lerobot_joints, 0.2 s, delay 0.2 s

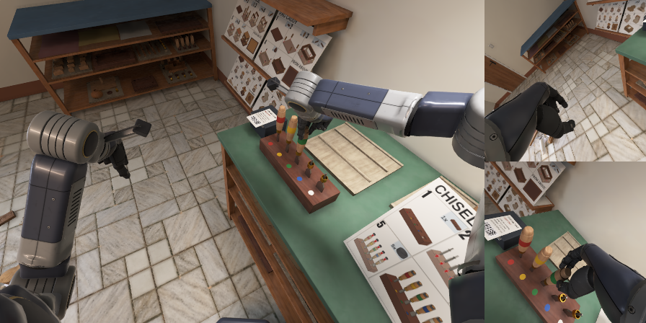R joints 20 96 -108 68 64 -74 98, 648 -166 204, 4 3 -100, 76 -65 1, 21, tips 14 28 125, 24 65 126, 7 64 125, -10 43 56, -22 42 51. L joints 53 41 -47 118 18 -110 33, 460 309 243, 0 0 -100, -91 -42 0, 17, tips 15 -25 125, 15 -69 126, 6 -43 74, -10 -41 66, -21 -39 59. Torso joints 611. Base. Camera 112 4 688, 65 3 -76, 4 -100 0
{"right_j1.pos": 20.2, "right_j2.pos": 96.0, "right_j3.pos": -107.8, "right_j4.pos": 68.3, "right_j5.pos": 63.6, "right_j6.pos": -74.4, "right_j7.pos": 97.7, "right_grip.pos": 22, "right_thumb_x.pos": 14.4, "right_thumb_y.pos": 27.9, "right_thumb_z.pos": 124.5, "right_index_x.pos": 24.0, "right_index_y.pos": 64.7, "right_index_z.pos": 125.7, "right_middle_x.pos": 6.7, "right_middle_y.pos": 63.7, "right_middle_z.pos": 125.0, "right_ring_x.pos": -9.7, "right_ring_y.pos": 42.9, "right_ring_z.pos": 55.8, "right_little_x.pos": -21.8, "right_little_y.pos": 41.8, "right_little_z.pos": 51.0, "left_j1.pos": 52.7, "left_j2.pos": 41.3, "left_j3.pos": -47.2, "left_j4.pos": 118.0, "left_j5.pos": 17.7, "left_j6.pos": -109.7, "left_j7.pos": 32.8, "left_grip.pos": 17, "left_thumb_x.pos": 15.3, "left_thumb_y.pos": -24.6, "left_thumb_z.pos": 124.7, "left_index_x.pos": 14.9, "left_index_y.pos": -69.4, "left_index_z.pos": 125.8, "left_middle_x.pos": 6.5, "left_middle_y.pos": -43.2, "left_middle_z.pos": 73.7, "left_ring_x.pos": -9.8, "left_ring_y.pos": -40.7, "left_ring_z.pos": 66.4, "left_little_x.pos": -21.5, "left_little_y.pos": -38.9, "left_little_z.pos": 59.3, "t1.pos": 611.0, "forward.pos": 0.0, "left.pos": 0.0, "turn_left.pos": 0.0}

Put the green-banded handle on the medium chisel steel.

{"right_j1.pos": 20.1, "right_j2.pos": 95.8, "right_j3.pos": -108.5, "right_j4.pos": 68.2, "right_j5.pos": 63.5, "right_j6.pos": -73.8, "right_j7.pos": 98.0, "right_grip.pos": 30, "right_thumb_x.pos": 13.9, "right_thumb_y.pos": 25.4, "right_thumb_z.pos": 124.4, "right_index_x.pos": 24.0, "right_index_y.pos": 68.3, "right_index_z.pos": 125.7, "right_middle_x.pos": 6.7, "right_middle_y.pos": 68.0, "right_middle_z.pos": 125.1, "right_ring_x.pos": -10.2, "right_ring_y.pos": 42.5, "right_ring_z.pos": 55.9, "right_little_x.pos": -21.1, "right_little_y.pos": 41.0, "right_little_z.pos": 51.6, "left_j1.pos": 52.7, "left_j2.pos": 41.2, "left_j3.pos": -47.3, "left_j4.pos": 118.0, "left_j5.pos": 17.6, "left_j6.pos": -109.6, "left_j7.pos": 32.8, "left_grip.pos": 17, "left_thumb_x.pos": 15.3, "left_thumb_y.pos": -23.9, "left_thumb_z.pos": 124.2, "left_index_x.pos": 15.2, "left_index_y.pos": -69.8, "left_index_z.pos": 125.4, "left_middle_x.pos": 6.4, "left_middle_y.pos": -43.3, "left_middle_z.pos": 74.0, "left_ring_x.pos": -9.8, "left_ring_y.pos": -40.7, "left_ring_z.pos": 65.9, "left_little_x.pos": -21.2, "left_little_y.pos": -39.0, "left_little_z.pos": 59.2, "t1.pos": 611.5, "forward.pos": 0.1, "left.pos": 0.1, "turn_left.pos": 0.0}
